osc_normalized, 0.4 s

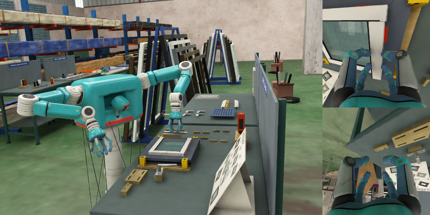R 446 -344 176, 58 -2 -81, 59 70 40, 44, tips 0 -29 123, 28 0 123, 0 29 123, -29 0 123. L 363 248 120, 15 -24 -96, -96 21 -20, 34, tips 0 23 122, 25 0 123, 0 -24 123, -26 0 123. Base. Camera 1685 -1109 712, -71 67 -22, 69 72 -5

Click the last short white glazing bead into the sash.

[0.000, 0.000, 0.000, 0.000, 0.000, 0.000, 0.30, 0.000, 0.000, 0.000, 0.000, 0.000, 0.000, 0.000, 0.000, 0.000, 0.000, 0.000, 0.000, 0.000, -0.015, -0.075, 0.003, -0.006, -0.017, 0.69, 0.000, 0.000, 0.000, 0.000, 0.000, 0.000, 0.000, 0.000, 0.000, 0.000, 0.000, 0.000, 0.000, 0.000, 0.000]
